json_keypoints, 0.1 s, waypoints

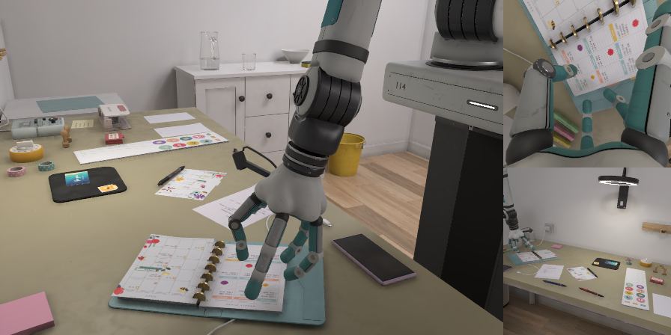R 520 102 65, 26 -10 -96, -90 35 -28, 60, tips 0 -38 146, 112 -36 130, 22 31 146, -22 30 146, -112 -37 130. Camera 774 603 418, -38 -85 -35, -91 41 1
{"arm": {"points": [488.1, 114.7, 179.8, 555.2, 88.7, 75.9, 483.9, 116.2, 53.5], "thumb": [0.0, -38.2, 146.4], "index": [111.5, -36.1, 130.5], "middle": [22.4, 30.5, 146.4], "ring": [-22.1, 30.3, 146.5], "little": [-112.4, -36.5, 129.5]}}

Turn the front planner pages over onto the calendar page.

{"arm": {"points": [474.6, 122.9, 173.5, 546.2, 96.6, 72.7, 476.2, 122.9, 47.1], "thumb": [0.0, -37.9, 146.3], "index": [113.4, -37.2, 128.5], "middle": [21.8, 30.4, 146.3], "ring": [-22.1, 30.4, 146.4], "little": [-112.6, -36.7, 129.3]}}
